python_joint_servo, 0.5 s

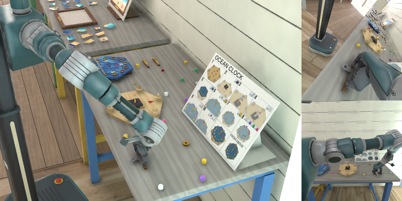R joints 35 101 -87 70 156 -71 -138, 209 -591 8, 1 -2 -100, 24 97 -2, 15, tips 17 26 106, 17 68 107, 6 43 74, -10 40 66, -21 39 59. Torso joints 733. Base. Camera -460 -1565 1049, 50 67 -55, 81 -59 0
arm.servo_j([0.617, 1.771, -1.518, 1.221, 2.726, -1.238, -2.406])
arm.gripper.move(0.015)
arm.move_thumb(0.017, 0.026, 0.106)
arm.move_index(0.017, 0.068, 0.107)
arm.move_middle(0.006, 0.043, 0.074)
arm.move_ring(-0.010, 0.040, 0.066)
arm.move_little(-0.021, 0.039, 0.059)
torso.move(0.733)
base.move(0.000, 0.000, 0.000)

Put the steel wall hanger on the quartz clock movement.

arm.servo_j([0.616, 1.765, -1.522, 1.212, 2.729, -1.239, -2.412])
arm.gripper.move(0.007)
arm.move_thumb(0.017, 0.031, 0.106)
arm.move_index(0.018, 0.061, 0.108)
arm.move_middle(0.006, 0.044, 0.074)
arm.move_little(-0.022, 0.039, 0.059)
